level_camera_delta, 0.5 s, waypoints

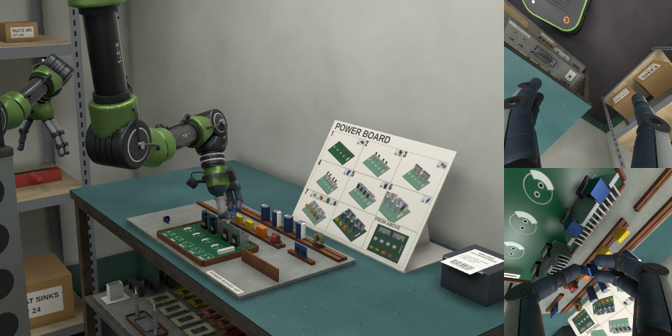R -44 582 1582, 34 91 24, 17 -31 94, 16, tips 0 -18 129, 12 16 131, -12 15 130. L -603 479 1853, 0 100 0, -94 0 35, 126, tips 0 75 145, 12 -74 147, -12 -74 147. Base. Camera 654, 0 28 96, 100 0 0

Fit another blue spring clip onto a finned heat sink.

R488480466555563495485t500503499i500496498m500500501 L500500500 B500500500
